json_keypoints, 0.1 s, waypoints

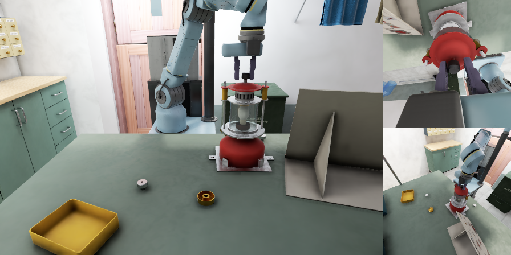R 480 295 269, 1 1 -100, 1 -100 -1, 29. Base. Camera 1184 180 405, -92 -7 -39, -6 100 -3
{"arm": {"points": [479.2, 294.3, 389.1, 479.8, 320.2, 269.4, 480.1, 270.8, 268.9]}, "base": [0.0, 0.0, 0.000]}

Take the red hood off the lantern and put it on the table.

{"arm": {"points": [479.1, 294.1, 389.1, 479.8, 305.4, 269.2, 479.9, 285.1, 269.0]}, "base": [0.0, -0.3, 0.000]}
